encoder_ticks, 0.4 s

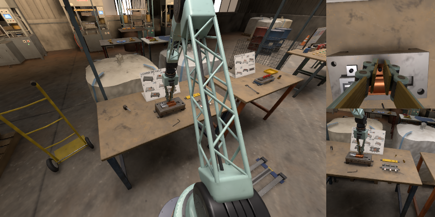R joints 18 46 94 0 40 -7, 828 -254 112, 0 0 -100, -18 -98 0, 14. Torso joints 189. Base. Camera 56 174 775, 67 -32 -67, -43 -90 0
2250,2576,3115,2051,2500,1964,14,189,0,0,2048

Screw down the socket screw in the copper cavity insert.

2245,2575,3118,2049,2498,1620,14,189,0,0,2048
